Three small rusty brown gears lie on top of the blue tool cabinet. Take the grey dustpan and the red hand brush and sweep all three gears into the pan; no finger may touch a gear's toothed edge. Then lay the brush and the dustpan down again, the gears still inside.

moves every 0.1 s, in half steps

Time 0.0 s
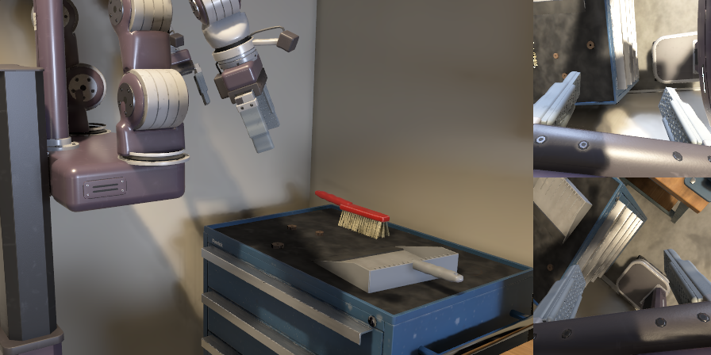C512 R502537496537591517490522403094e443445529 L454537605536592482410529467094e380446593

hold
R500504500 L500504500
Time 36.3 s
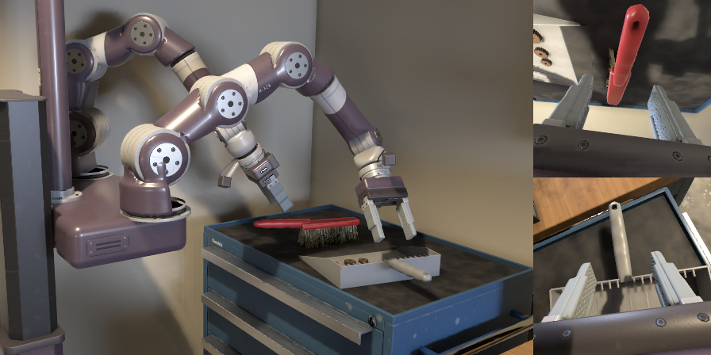C512 R569595551523578442407500463066e508509557 L511591606554582521464500593066e433495596

R493466515 L489470495
L494486498
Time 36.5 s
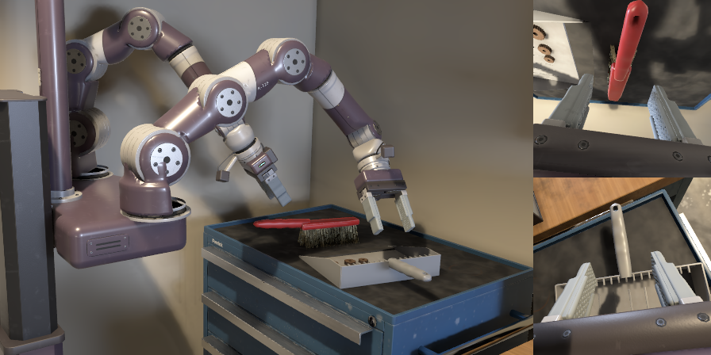C512 R568592552523578441407500463066e507507557 L510589606554582521464500593066e431492596

hold
R497498501
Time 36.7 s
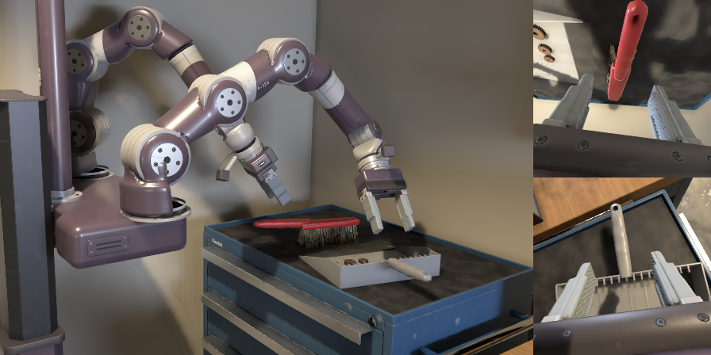C512 R568592552523578441407500464066e507507558 L511589606554582521464500593066e431492596

hold
hold
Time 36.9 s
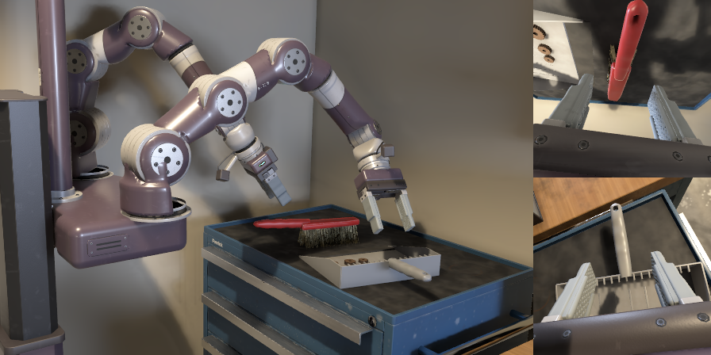C512 R568592553523578441407500464066e507507558 L511589606553582521464500593066e431492596

hold
L496498500
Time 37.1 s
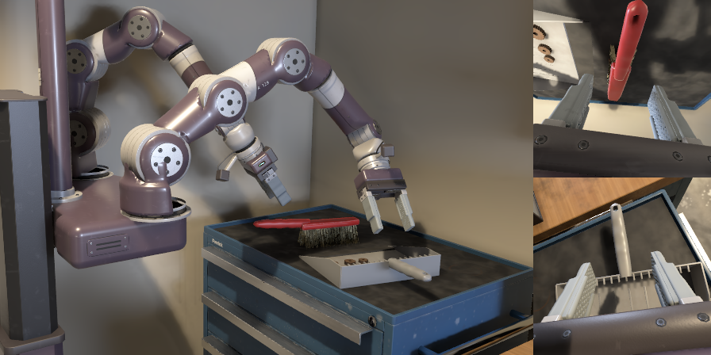C512 R568592552523578441407500464066e507507558 L510589606554582521464500593066e431492596

R497498501
hold
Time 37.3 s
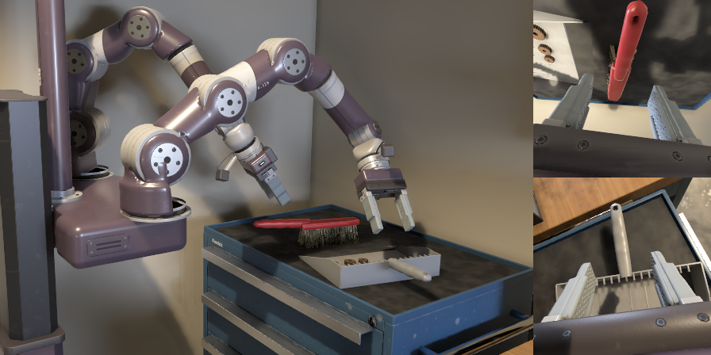C512 R568592553523578441407500464066e507507558 L510589606554582521464500593066e431492596

hold
hold
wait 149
done
